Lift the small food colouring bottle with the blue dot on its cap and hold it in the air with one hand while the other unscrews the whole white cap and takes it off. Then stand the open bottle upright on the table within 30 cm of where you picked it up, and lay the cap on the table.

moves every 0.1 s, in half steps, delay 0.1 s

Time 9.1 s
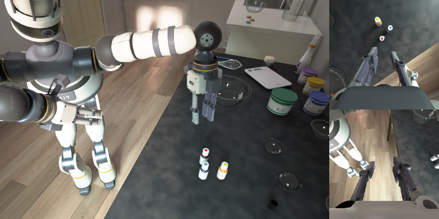C539 R445601359535565567590496457046e369580355 L528603361508599489414501448034e460563386

R541516491517534491500e470540476 L509530451493492496500e503512494
R540516488512536489500e462540474 L510530450494490497500e510524492
R542516487511536488500e458536478 L509530451494490497500
R543516488511536488500 L511532456496490496500
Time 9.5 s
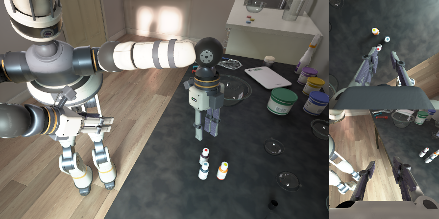C539 R454605357554556563577496436046e364588351 L529609351511598486418501443034e462568384

R542516489509538490500 L509530463496492496500
R539518490508538488500 L507534471494492497500
R538516488505538488500 L505538483494492497500
R538516488505538488500 L501538493494492497500
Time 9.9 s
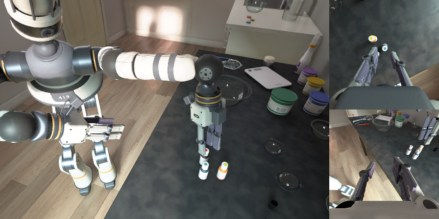C539 R462608355573547549558496419046e357592348 L531616345514598483422500438034e463572383

R536516490505536488500 L500536497497494497500
R532514491505532491500 L501532501497496497500e487522488
R524510492504526493500 L500526500499496499500e490520491
R515506495501518496500 L499518501e491512495
